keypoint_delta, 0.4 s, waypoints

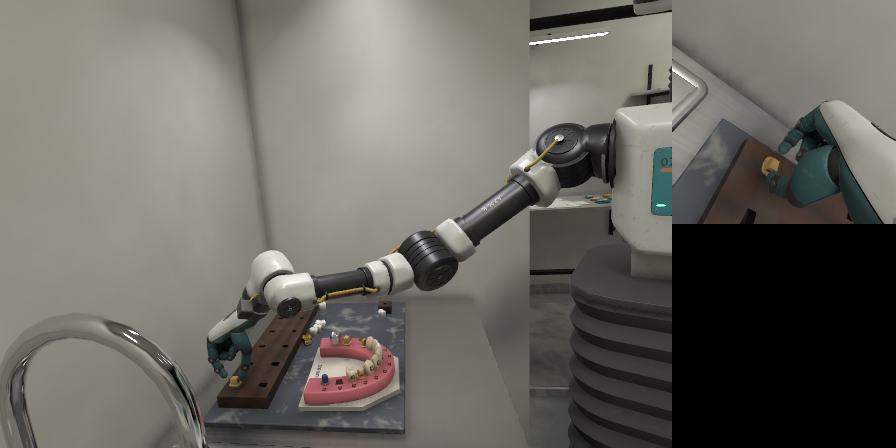R -245 422 726, 0 100 0, -99 0 17, 12, tips 15 28 124, 15 66 125, 6 44 74, -10 40 66, -22 39 59. Base. Camera 486, -2 19 98, 100 9 0

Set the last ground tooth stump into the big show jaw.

R500511500489499502511499498t501509498i501491498m500500497r500500497l501501498 B500500500
